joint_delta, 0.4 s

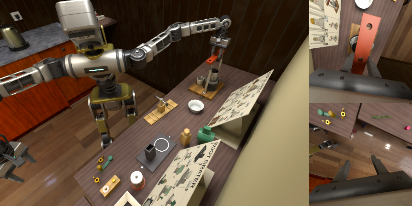R joints 101 44 -96 78 -83 93 -41, 523 -271 247, 0 0 -100, 97 -26 0, 63. L joints 73 128 -70 53 -85 101 -122, -44 744 303, 0 0 -100, -76 -65 0, 38. Torso joints 443. Base. Camera 837 204 846, -69 9 -72, 16 99 -4

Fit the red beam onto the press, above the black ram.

R499502500500500499498500 L485464504435495491471490
